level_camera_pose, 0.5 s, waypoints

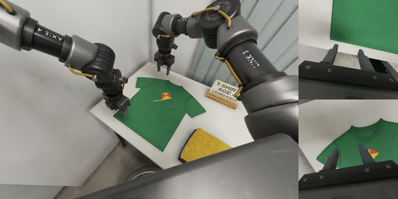R 91 473 599, 5 100 6, 82 0 -58, 56. L -138 475 297, 0 100 0, 82 0 -58, 56. Base. Head -15 52. Camera 577, 0 79 61, 100 0 0
R523618400505600506582500442056 L466619324500600500582500442056 B500500500 E500500

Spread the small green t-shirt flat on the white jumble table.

R521632404505600508582500442051 L465633325500600500582500442053
